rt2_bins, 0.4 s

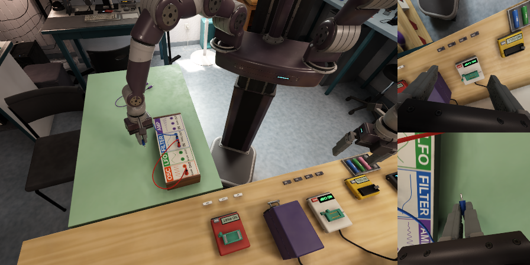R 476 -413 103, 14 1 -99, 78 -61 11, 11. L 391 328 264, 0 0 -100, 0 100 0, 94. Base. Camera 842 -65 765, -59 -16 -79, -32 95 4

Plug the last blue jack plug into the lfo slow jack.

0 125 152 170 76 98 192 254 128 128 128 128 128 128 0 128 128 128
